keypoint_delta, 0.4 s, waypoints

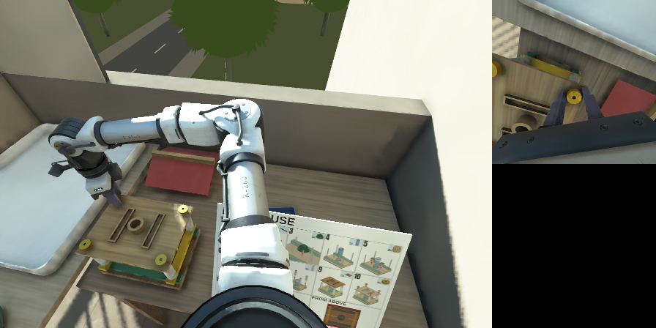R -371 539 376, 0 100 1, -39 -1 92, 33. Base. Camera 712, 0 73 68, 100 0 0

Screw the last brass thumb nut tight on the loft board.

R500500501531500536469500461 B500500500
